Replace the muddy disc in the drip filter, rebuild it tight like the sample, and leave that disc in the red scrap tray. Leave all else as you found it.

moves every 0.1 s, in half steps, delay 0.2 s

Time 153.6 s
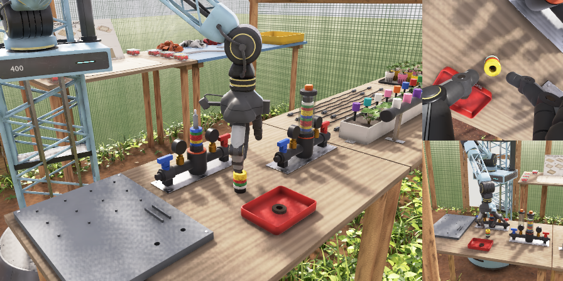C522 R515593454499600501525499597045t500465676i530625657m500533678r470624657e421458474

R497514499
hold
R500500500
hold
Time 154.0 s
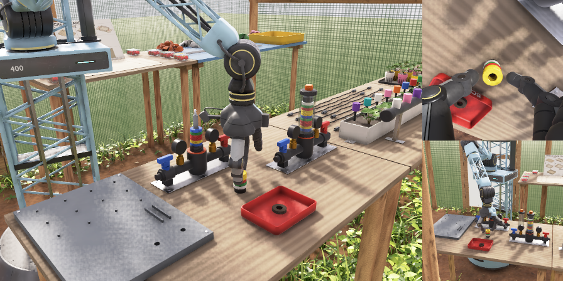C522 R515599455500600501525499597045t500465676i530625657m500533678r470624657e423462473

Rt500501500m500499500
Rt500505500m500496500
Rt500508500m500492500
Rt500505500m500491500
Rt500505500m500496500
Rt500501500m500500501
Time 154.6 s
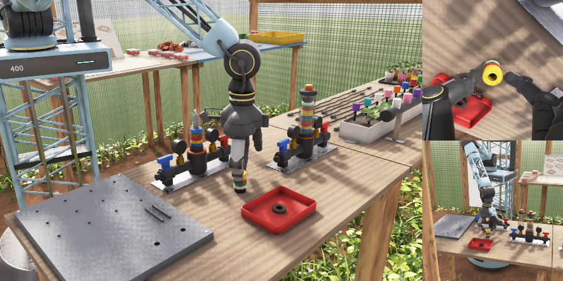C522 R515599455500600501525499597034t500470676i530625657m500528678r470624657e423462473

Rt500503499i500498501m500496499r500499501
Rt500506498i500493506m500490497r500494505
Rt500508498i500493506m500487496r500493506
Ri500492506r500492506
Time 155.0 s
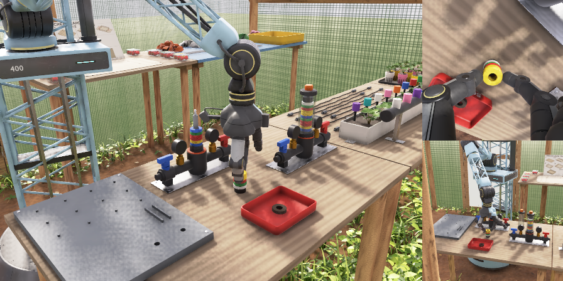C522 R515599455500600501525499597030t500472675i530623658m500525678r470624658e423462473

R500496500t500508498i500492506m500488496r500492506
R500480500t500508498i500492505r500492506
R498460501500496500500i500492505r500492505
R495432503500488500500i500492505m500487496r500492505
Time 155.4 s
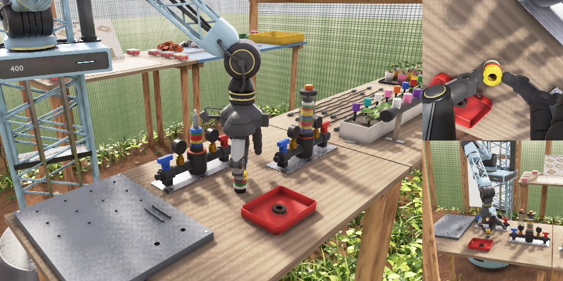C522 R515599455500600501525499597027t500473675i530613666m500524678r470614666e423462473

R493412507500478500500i500492505r500492505e466450503
R489398512500466500500i500492505r500492505e459446503
R484394515500456500500i500491504r500493504e454444504
R482396519500452500500i500493504r500496502
